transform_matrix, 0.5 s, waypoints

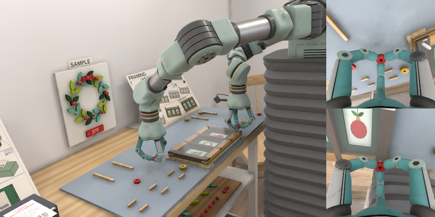R 288 134 51, 1 0 -100, -40 -92 0, 16, tips 0 -17 133, 14 7 132, -14 7 132. L 442 498 38, 0 0 -100, 1 -100 0, 17, tips 0 17 132, 14 -7 132, -14 -8 132. Base. Camera -157 1192 492, 59 -76 -28, -80 -59 -9
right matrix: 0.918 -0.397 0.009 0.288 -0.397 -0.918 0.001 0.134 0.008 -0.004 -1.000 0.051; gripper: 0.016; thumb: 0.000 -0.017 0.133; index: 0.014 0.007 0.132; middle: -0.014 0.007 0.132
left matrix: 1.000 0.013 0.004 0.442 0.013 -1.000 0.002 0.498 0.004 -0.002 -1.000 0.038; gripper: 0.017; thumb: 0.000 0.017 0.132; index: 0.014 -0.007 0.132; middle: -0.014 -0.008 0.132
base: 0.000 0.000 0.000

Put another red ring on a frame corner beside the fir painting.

right matrix: 0.918 -0.397 0.009 0.288 -0.397 -0.918 0.001 0.133 0.008 -0.005 -1.000 0.051; gripper: 0.001; thumb: 0.000 -0.014 0.131; index: 0.010 0.004 0.130; middle: -0.010 0.004 0.130
left matrix: 1.000 0.013 0.002 0.420 0.013 -1.000 0.002 0.418 0.002 -0.002 -1.000 0.064; gripper: 0.002; thumb: 0.000 0.014 0.130; index: 0.009 -0.006 0.129; middle: -0.010 -0.005 0.130
